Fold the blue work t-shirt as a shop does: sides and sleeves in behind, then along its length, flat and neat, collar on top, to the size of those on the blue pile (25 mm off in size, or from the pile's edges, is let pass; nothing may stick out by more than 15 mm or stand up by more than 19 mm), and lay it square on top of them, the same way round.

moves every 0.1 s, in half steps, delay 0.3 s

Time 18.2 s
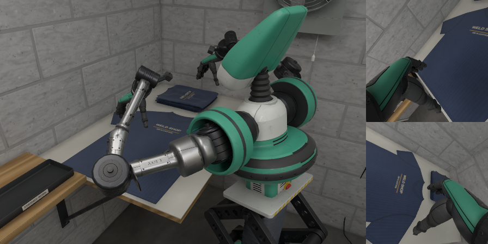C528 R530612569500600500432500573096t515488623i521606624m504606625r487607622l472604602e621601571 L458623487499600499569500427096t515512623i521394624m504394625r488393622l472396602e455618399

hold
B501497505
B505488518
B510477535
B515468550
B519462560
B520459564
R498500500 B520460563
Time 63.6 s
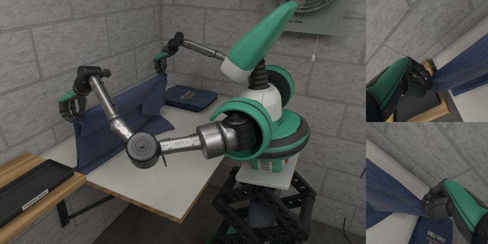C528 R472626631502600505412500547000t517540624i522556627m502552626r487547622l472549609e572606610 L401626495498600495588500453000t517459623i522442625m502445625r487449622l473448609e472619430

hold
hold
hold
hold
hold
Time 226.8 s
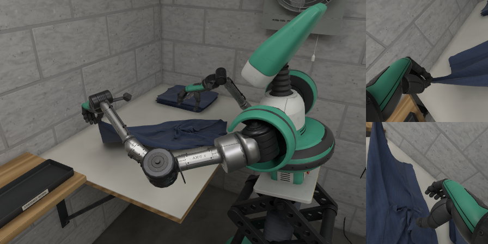C528 R508645567477597508411476538065t515507625i521587626m504587626r488587621l472589609e599663570 L415635508486596525547528417000t513451623i523444627m503454623r487453622l472451610e485624417

R525518509496512492500 L467474484502494502500
R527518508495514490500 L467474484502494502500
R527518508497514490500 L467476482502494502500
R525518509498512492500 L467474482502494502500
R525516509496512492500 L467474484502494502500
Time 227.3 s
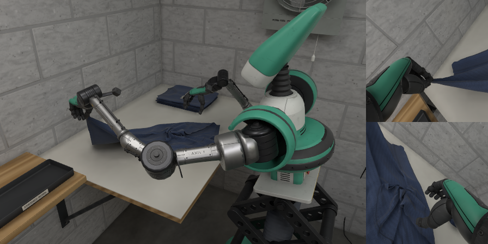C528 R515650569486599505415485550065t515507625i521587626m504587626r488587621l472589609e602664570 L406628504483595526551531420000t513450623i523444627m503454623r487453622l472451610e484620420

R525516511495512490500 L467474484
R525518509495512490500 L467476484502496502500
R520516507496512492500 L471478486502494502500
R516512507498510494500 L475480487
R512508505498506496500 L483484491500496502500
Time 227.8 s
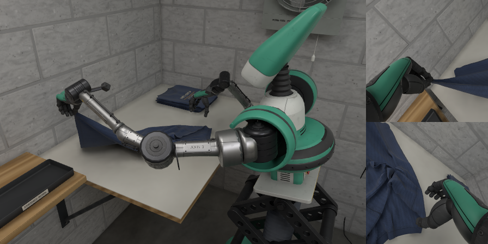C528 R522655572495600503420494560065t515507625i521587626m504587626r488587621l472589609e606665569 L397622499481595527555533423000t513450622i523444627m503454623r487453622l472451610e483614425

R508506504498504496500 L490490495
R504502500500502498500
hold
hold
hold
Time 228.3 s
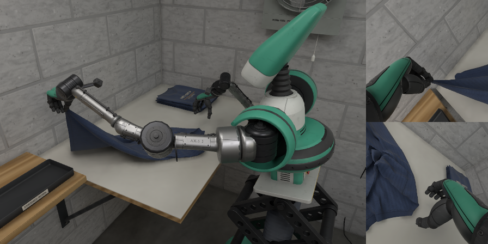C528 R526659573500600500425500566065t515507625i521587626m504587626r488587621l472589609e608666569 L391618497480594527557534425000t513450622i523444627m503454623r487453622l472451610e483609429

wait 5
R500500496500498500500t500504500i500496500m500494500r500494500l500495500
R498502494500492500500t500510500i500491500m500489500r500489500l500489500
R493506488500486502500t500511500i500490500m500488500r500488500l500489500
R491508485500480502500t500510500i500490500m500495500r500495500l500497500
R489510481500474502500t500503500m500496500r500497500l500497500
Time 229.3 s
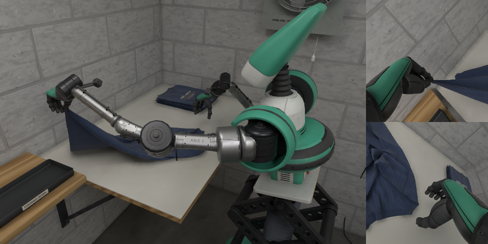C528 R526659573500600500424500566061t515508625i521585626m504584626r488584622l473586610e608666569 L391618497479594527557534425000t513450622i523444627m503454623r487453622l472451610e483609430

R487510479498468504500t500503500
R485512477498466504500t500504499i500497499m500497499
R484514475500466504500t500502500i500500499m499500500
R484514473500464504500i500501500
R484514473498464504500m500501500
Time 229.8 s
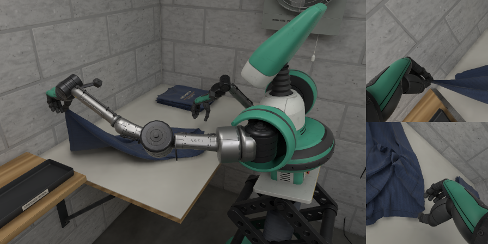C528 R523661568498600500411498546040t515519625i521573626m504574626r488575622l472576609e610666568 L391618497479594527557534425000t513450622i523444627m503454623r487453622l472451610e483609430

R484514475498464504500
R484514475498464504500
R484512475500464504500
R484512475500464504500
R484512475498464504500
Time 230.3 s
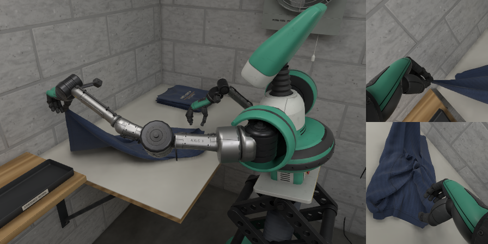C528 R518665561495600498401495514039t515520625i521574626m504574625r488574622l472576609e613667568 L391618497479594527557534425000t513450622i523444627m503454623r487453622l472451610e483609430

R484514475498464504500
R484514473498464504500
R482514473498464504500
R482512475500464504500
R484514475500464504500
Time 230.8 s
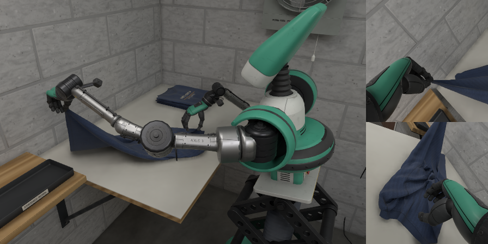C528 R513669554492600496402492480039t515520625i521574626m504574625r488574622l472576609e612666568 L391618497479594527557534425000t513450622i523444627m503454623r487453622l472451610e483609430

R485512477500464504500
R485514477498464504500
R485512477498466502500
R485512477500468502500
R487510481500472504500
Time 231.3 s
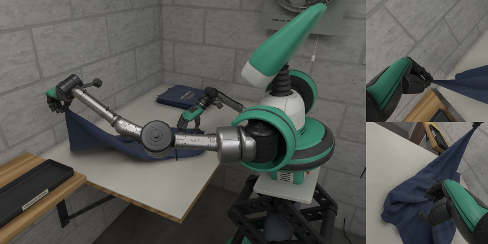C528 R509673547491599493415489448039t515520625i521574626m504574625r488574622l472576609e607666569 L391618497479594527557534425000t513450622i523444627m503454623r487453622l472451610e483609430

R489508485498478504500
R493504488500484502500
R496502492500490500500
hold
R500500500500498500500
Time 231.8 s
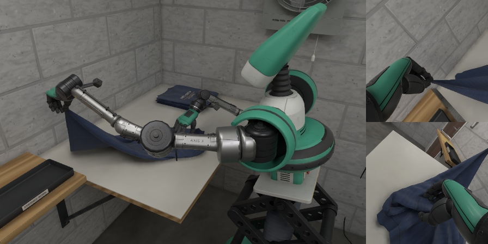C528 R505676542490599490432486428039t515520625i521574626m504574625r488574622l472576609e600665568 L391618497479594527557534425000t513450622i523444627m503454623r487453622l472451610e483609430

R502498500
hold
hold
R498504500t500498500i500502500m500502500r500502500l500502500
R498508500t500496500i500504500m500504500r500504500l500504500
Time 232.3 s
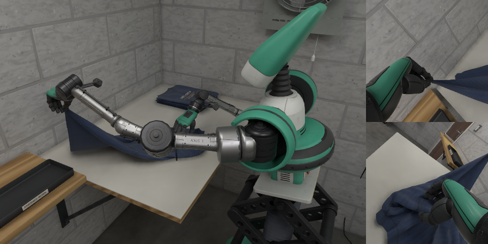C528 R505676541491599490434486426039t515520625i521574626m504574625r488574622l472576609e599665568 L391618497479594527557534425000t513450622i523444627m503454623r487453622l472451610e483609430

R496514498500498500500
R496516498
R494516500502498500500
R494516500
R494516500500498500500
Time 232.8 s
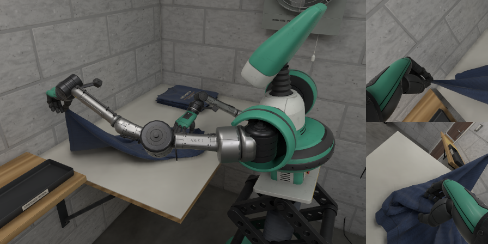C528 R504679541491599490435486425045t515517625i521577626m504577625r488578622l472580609e599665568 L391618497479594527557534425000t513450622i523444627m503454623r487453622l472451610e483609430

R496518500500498498500
R496514500502498498500
R496510500502498500500
hold
hold
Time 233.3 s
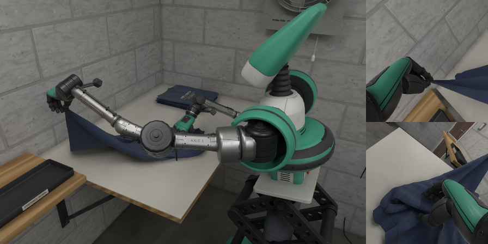C528 R502684541492599491436488424046t515517625i521578626m504578625r488578622l472580609e597666567 L391618497479594527557534425000t513450622i523444627m503454623r487453622l472451610e483609430

hold
R500502500t500507500i500494500m500495500r500494500l500495500
R500504498t500513500i500488500m500489500r500489500l500490500
Rt500513500i500487500m500488500r500488500l500489500
R498500496t500506500i500493500m500489500r500490500l500489500
R496500494t500505500i500494500m500495500r500495500l500495500
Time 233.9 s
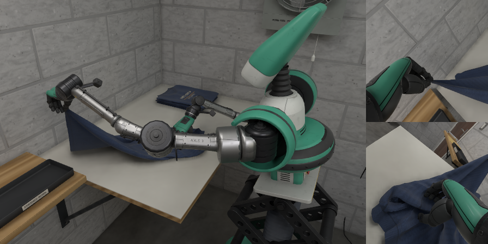C528 R502685541492599491436488424041t515520625i521575626m504575625r488575622l472577609e597666567 L391618497479594527557534425000t513450622i523444627m503454623r487453622l472451610e483609430

R496500492t500507498i499495499m500499500r500494500l500494500
R496500492t502522493i499487496m500496498r500494500l500494500
R496500494t503529488i499483494m500492497r500494500l500494500
R496498494t502517493i500490497m500494498
R496498494t501507498i500495499m500498500l501498500
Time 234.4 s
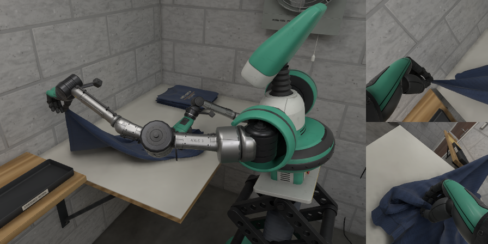C528 R501685540492599491436488424015t515533624i521562625m504564625r488562622l472564610e597666566 L391618497479594527557534425000t513450622i523444627m503454623r487453622l472451610e483609430

R496500496t500502499i500496499r500498500l500498500
R498500498t500500501i500497500m500500501
Rt499498501i500498500r500498500l500498500
Rt499497501i500499500
Rr500498500l500498500
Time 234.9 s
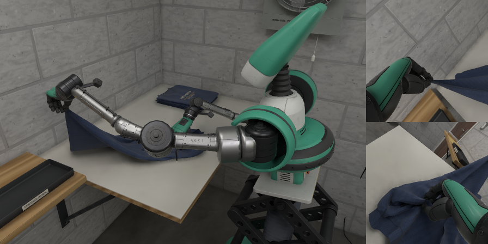C528 R500685539492599491436488424002t516542622i521557624m504560624r488556622l472558610e595666566 L391618497479594527557534425000t513450622i523444627m503454623r487453622l472451610e483609430

Rt500498501
Rt500498501
hold
Ri500501500
Rt500499500
R500498498
R500496498
R500494500i500500501
R500494500
hold
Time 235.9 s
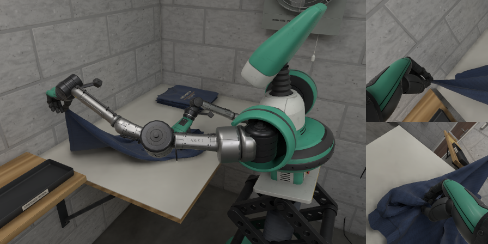C528 R500685538492599491436488424007t515536624i521557625m504559625r488554622l472556610e595666566 L391618497479594527557534425000t513450622i523444627m503454623r487453622l472451610e483609430

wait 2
R500498498t501508498i500495498m500498500
Rt502522492i499488495m500494498
Rt504533483i499482492m500491496
Rt505534480i498481490m500490495r500499500l501499500
Rt505534480i497480490r500498500
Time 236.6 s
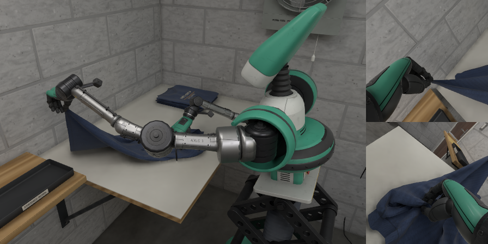C528 R500684538492599491436488424005t515537623i521556625m504559625r488554622l472556610e595666566 L391618497479594527557534425000t513450622i523444627m503454623r487453622l472451610e483609430

Rt505531482i494481491m501491496l500498500
Rt506531482m501490496
Ri495480491r500499500
Rl500499500
Rt506532481i495479490m501489496r500499500
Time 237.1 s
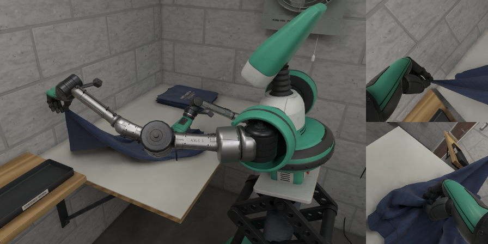C528 R500684538492599491436488424000t514544621i525555625m504557624r488552622l472554610e595666566 L391618497479594527557534425000t513450622i523444627m503454623r487453622l472451610e483609430

Ri498477489r500499500
Rl500499500
Rm501489495r500499500
R502496502
R502490502500502500500
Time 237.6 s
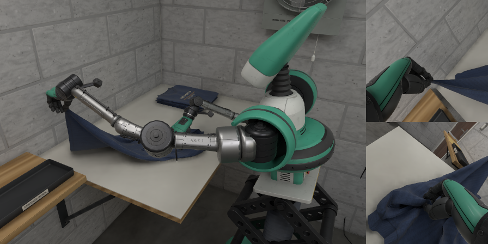C528 R500684538492599491436488424000t514545622i523555625m503556625r488551622l472553610e595666566 L391618497479594527557534425000t513450622i523444627m503454623r487453622l472451610e483609430

R502480504500504500500
R504470506500506500500
R506466508498506500500
R506466508498506500500e500498502
R506464508500506502500e498498502
R506464508500506500500
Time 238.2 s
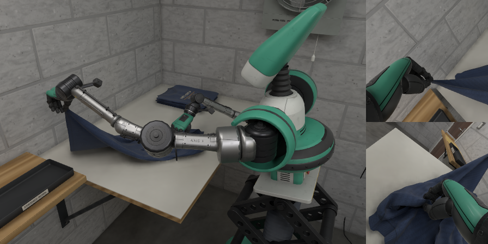C528 R500679539492599491434488426000t514545622i523555625m503556625r488550622l472552610e595665567 L391618497479594527557534425000t513450622i523444627m503454623r487453622l472451610e483609430

R504466508500506500500
R504466508500506500500
R506466508500506500500
R506466508498506500500
R504472506498506500500
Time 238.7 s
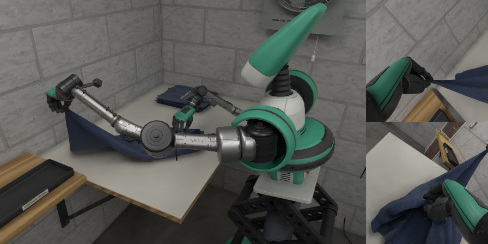C528 R502670542491599491430487430000t514545622i523555625m503556625r488550622l472552610e595664568 L391618497479594527557534425000t513450622i523444627m503454623r487453622l472451610e483609430

R504480504500504500500
R502490502
hold
R500498500
hold
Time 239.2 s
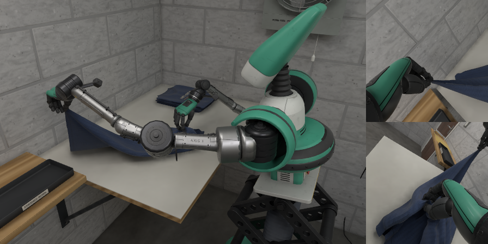C528 R503663543490599491427486433000t514545622i523555625m503556625r488550622l472552610e594662570 L391618497479594527557534425000t513450622i523444627m503454623r487453622l472451610e483609430

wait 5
R502496502 L500496498
R504490506500502502500 L502494498
R505480510500504502500 L506492498
R507474514498504502500 L510488497502500502500
R509464517498504502500 L512484495
R509458521498506502500 L512482493
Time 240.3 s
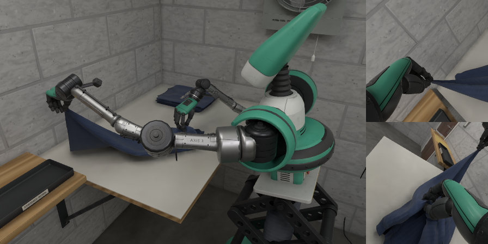C528 R503662544489599491427486434000t514545622i523555625m503556625r488550622l472552610e594662570 L391617496479594527557534425000t513450622i523444627m503454623r487453622l472451610e483609429

R512450527498506502500 L514478493502498500500
R512446531498506502500 L518474495
R514438533498508504500 L522472493
R514436533498510504500 L521470491502500502500
R514432535498510504500 L523468489502498502500e502496472
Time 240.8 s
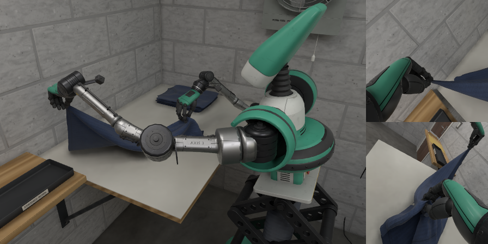C528 R505652549487599490424483437000t514545622i523555625m503556625r488550622l472552610e594659573 L394613495478593528557536426000t513450622i523444627m503454623r487453622l472451610e483610425

R514432535496508504500 L523466489e504490472
R514430535496508504500r500499500 L525464490502498500500e503494478
R514432535496510504500 L525466490502500500500e503498482
R514432535498510504500 L525464490502500502500
R514432533498510504500 L527462488
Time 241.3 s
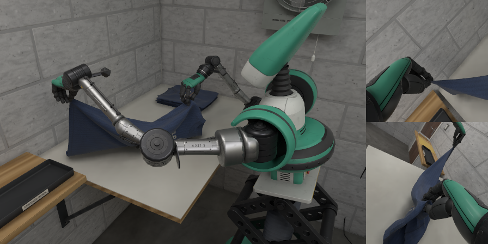C528 R509634558482598488420478444000t514545622i523555625m503556625r488550622l472552610e592652578 L399605493477593529557537427000t513450622i523444627m503454623r487453622l472451610e483609419

R514432531498510504500e502458526 L527462488502498502500
R512434529498510506500e508454528 L527462490
R512434531496510506500 L529462488502498500500
R512434529496510504500 L529460488
R512436527496510504500 L527460488502500502500
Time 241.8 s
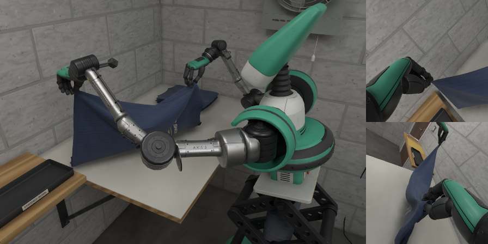C528 R512616568477596488416474452000t514545622i523555625m503557625r488550622l472552610e590643584 L406595490475592530558539428000t513450622i523444627m503454623r487453622l472451610e484608414

R510436527498510504500e503456518 L529460488502500502500
R510438525498510504500e513450521 L529460488502498502500
R512438525496510506500e509454515 L531458488
R511438523496508508500 L531458488504498502500
R509438523498508508500 L531458488504498504500
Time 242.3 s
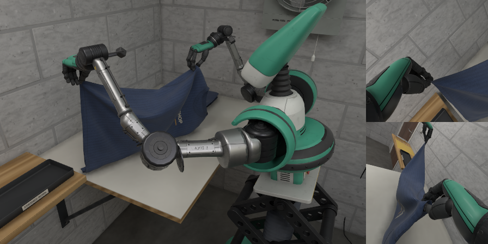C528 R515598575471595487414469461000t514545622i523555625m503557625r488550622l472552610e590632589 L414585487473591532558541430000t513450622i523444627m503454623r487453622l472451610e485606410

R507438522498508508500 L531460488504496504500
R509438521498508508500t507532481 L531456486504496504500
R509440521499508510500 L533456486504498504500
R509442521499508510500 L535456488504498504500
R509442521498506508500m502488494l500499500 L535456488504498504500
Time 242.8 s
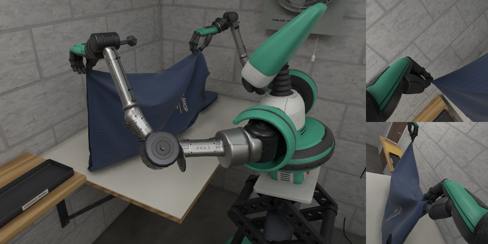C528 R517581582464593487413462468000t514545622i523555625m503557625r488550622l472552610e590621592 L422574484470589534559545433000t513450622i523444627m503454623r487453622l472451610e486603406

R509442519498506508500 L535454486504496504500
R509442519498508508500 L535452486506496504500
R509442519498508508500 L537452486504498504500
R507442518499508510500 L537452486504498504500
R507444516499508510500 L537452486504496504500e506476494
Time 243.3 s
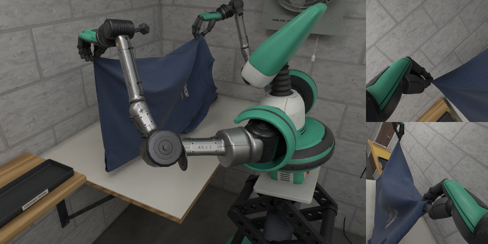C528 R519565588456589488415455474000t514545622i523555626m505557625r488550622l472552610e588611592 L431562481465586536559550436000t513450622i523444627m503454623r487453622l472451610e487600404

R507444516498508508500 L539452486504496504500
R507446516498508508500 L539452486504498504500
R507448516499508510500 L537452488504498504500
R507450514497506510500 L537454488504496504500
R507452512496506508500 L535454488504496504500
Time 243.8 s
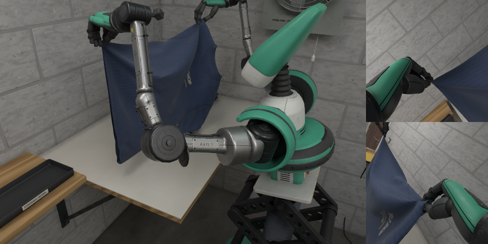C528 R521550593449585490417448481000t514545622i523555626m505557625r488550622l472551610e586600591 L441550477461584539559555441000t513450622i523444627m503454623r487453622l472451610e488595403

R505456510498506506500 L533458488504498504500
R502462508500506506500 L529462488
R502468508500506506500 L525468490502498502500
R504474506498504506500 L522474493502498502500
R504478504498504504500 L518478495502498502500
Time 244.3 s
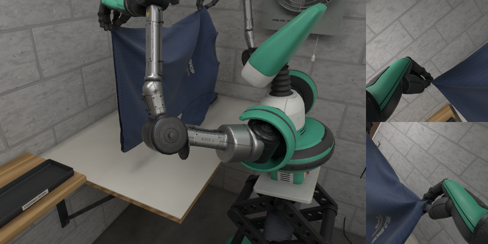C528 R522537596443581491420442487000t514545622i523555626m505557625r488550622l472551610e586591589 L450537474457580541558560444000t513450622i523444627m503454623r487453622l472451610e489589404

R502484504 L512484495
R500490502500502502500 L508490496
hold
hold
L500498500
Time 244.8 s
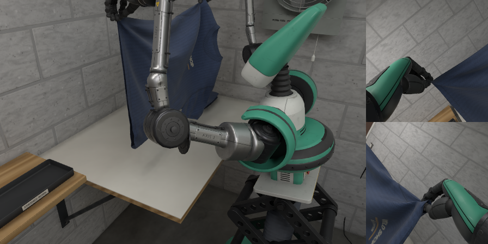C528 R522531598439579492421439490000t514545622i523556626m505557626r488550622l472551610e586586588 L455531472455579542558561446000t513450622i523444627m503454623r487453622l472451610e490585405

hold
hold
hold
hold
hold
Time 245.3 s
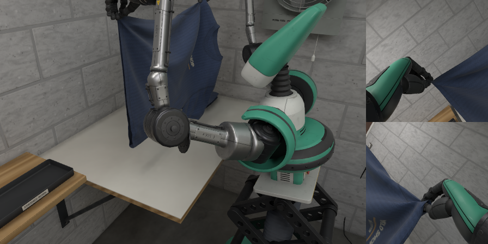C528 R522530598439579493422438490000t514545622i523556626m505557626r488549622l472551610e586586588 L456530472455579542558561446000t513450622i523444627m503454623r487453622l472451610e490584405

hold
hold
hold
hold
hold
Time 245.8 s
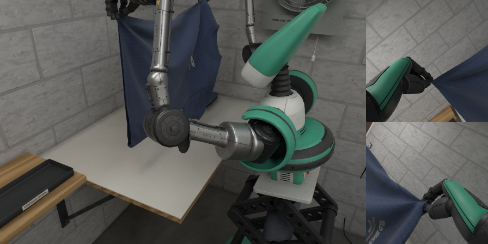C528 R522530598439579493422438490000t514545622i523556626m505557626r488549622l472551610e586586588 L456530472455579542558561446000t513450622i523444627m503454623r487453622l472451610e490584405

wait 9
R506498498 L504500498
R510500493500500498500 L510500495
R515500491 L515500489498502500500
R523500487500500496500 L523500485498502498500
R531502484500498496500 L529502480498502496500
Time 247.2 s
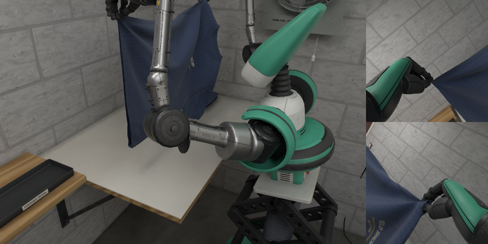C528 R523530598439579493422438490000t514545622i523556626m505557626r488549622l472551610e586586588 L456530472455579542558561446000t513450622i523444627m503454623r487453622l472451610e490584405

R537506480502498494500 L535504478496504496500
R539510480502500494500 L539508476496504496500
R541510477502500494500e529506510 L541510475496506494500e509500477
R541514477500500492500e539508514 L540514473494506494500
R543518477500498492500e541508514 L540516473494506494500
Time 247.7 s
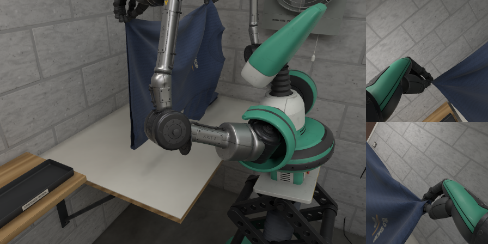C528 R530532594442581493419442489000t514545622i523556626m505557626r488549622l472551610e588587589 L463531467458581541558559443000t513450622i523444627m503454623r487453622l472451610e491585403

R539520478500498492500e545508513 L539520476494506494500
R535522482499498490500e541508510 L533522478494506494500
R533522482502498492500e545508509 L531520478496506494500
R531526482502500492500e543510507 L529526480494504492500
R529524482500500492500e542508505 L529522480494504494500e514506469
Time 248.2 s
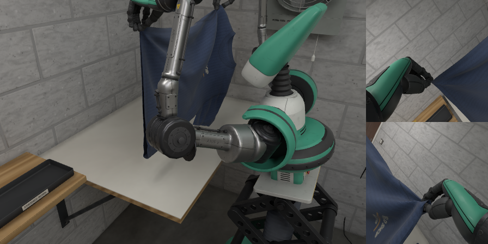C528 R541536588448585493416447489000t514545622i523556626m505557626r488549622l472551610e598590592 L474536460464585539557553437000t513450622i523444627m503454623r487453622l472451610e493586397

R527530486500498492500e532514506 L525528482494506494500e518510463
R527528484500496494500e528518506 L525528482496504494500
R523538487500494492500e526526506 L523538483496502494500
R521540489502494492500 L521540485496504496500
R519546491502494492500 L517546487494504494500
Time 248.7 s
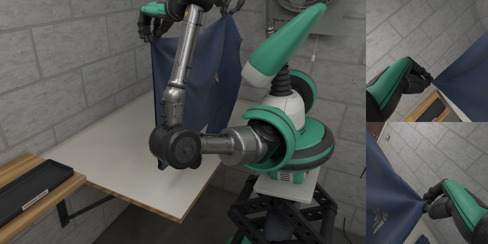C528 R549544583454588494413453487000t514545622i523556626m505557626r488549622l472551610e609593594 L482544455470589536557547432000t513450622i523444627m503454623r487453622l472451610e496588390

R517546491500494492500 L515546489494502494500
R514548493500496494500 L511546491496502496500
R508544496500498494500 L508544494498502496500
R502542498500500496500 L502542496498500496500
R496540502500502498500 L494540500498496498500
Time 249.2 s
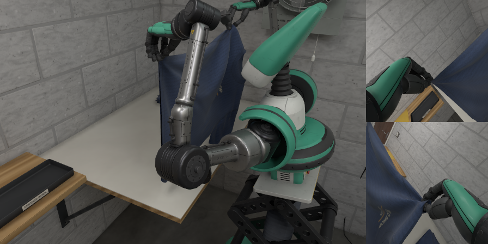C528 R555556580460591492411459482000t514545622i523556626m505557625r488549622l472551610e618601595 L487556452474591532557541429000t513450622i523444627m503454623r487453622l472451610e501595381

R492540506500506500500 L490538505e524518472
R487538509500506500500e549510487 L486538507500496500500
R481538509500506498500e537506488 L481538509500494500500
R477536509500506500500e523510491 L477536511500494500500
R473536514500506500500e520512493 L471536514500496500500
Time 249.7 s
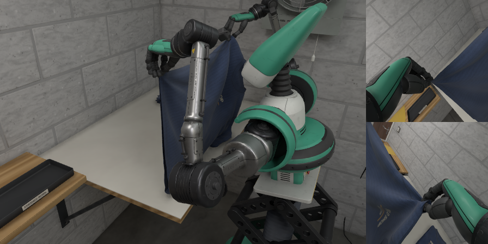C528 R554567580461592493409461484000t514545622i523556626m505557626r488549622l472551610e630607594 L486568452475592530559539429000t513450622i523444627m503454623r487453622l472451610e508601372

R469534516500506500500e506512498 L467534516500496500500
R467532518500506500500e498512500 L465532518502494500500
R465530518500506500500 L465530518
R467524518 L467526518500496502500
R471518516500504502500 L471518516500496502500
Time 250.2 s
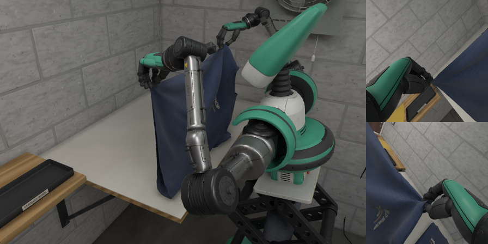C528 R547577584461592495408461489000t514545622i523556626m505557626r488549622l472551610e636610592 L478577456474592529562539432000t513450622i523444627m503454623r487453622l472451610e515603367

R475514514500504502500 L475516514
R481512509 L481510509500498500500
R488506505500502500500 L488506507
hold
R500498500
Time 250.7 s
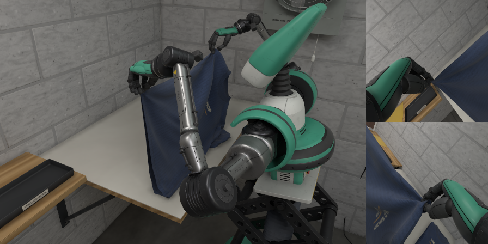C528 R538583589461592497408461493000t514545622i523556626m505557626r488549622l472551610e634612592 L470583460473592528564539433000t513450622i523444627m503454623r487453622l472451610e514603367

hold
hold
hold
hold
hold
